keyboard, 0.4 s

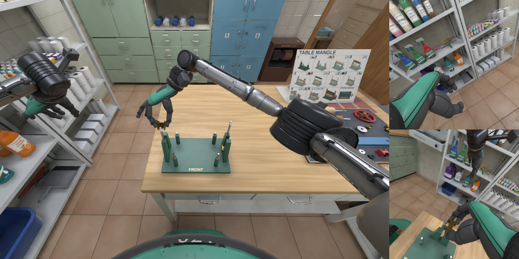R -117 369 355, 0 96 -27, -100 -2 -6, 23, tips 21 30 125, 23 68 126, 3 67 124, -15 134 108, -39 124 85. L -418 325 349, -6 97 24, 99 9 -9, 33, tips 19 -24 125, 21 -72 125, 4 -73 125, -16 -134 108, -39 -123 85. Base. Head 0 46. Camera 580, 0 75 66, 100 0 0

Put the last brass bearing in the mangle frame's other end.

R> a1 f42 w1 x15
